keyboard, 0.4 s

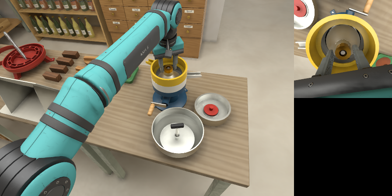R 27 511 564, 0 100 0, -98 0 -22, 45. Camera 721, -9 78 62, 99 12 0

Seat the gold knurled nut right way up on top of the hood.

> f1 q44
